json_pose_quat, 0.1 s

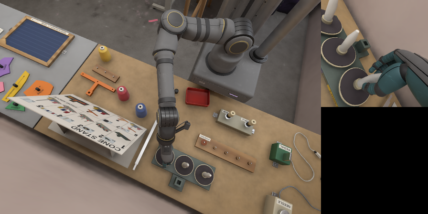R 552 -67 81, 0 0 -100, 92 38 0, 24, tips 13 21 104, 18 57 106, 3 58 105. Base. Camera 620 -101 761, -35 -10 -93, -40 91 5
{"arm": {"position": [0.552, -0.067, 0.081], "rotation": [0.000, 0.555, 0.832, 0.001], "gripper": 0.024, "thumb": [0.013, 0.021, 0.104], "index": [0.018, 0.057, 0.106], "middle": [0.003, 0.058, 0.105]}, "base": [0.000, 0.000, 0.000]}

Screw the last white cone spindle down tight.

{"arm": {"position": [0.552, -0.070, 0.081], "gripper": 0.014, "thumb": [0.012, 0.025, 0.104], "index": [0.018, 0.052, 0.106], "middle": [0.003, 0.053, 0.105]}}
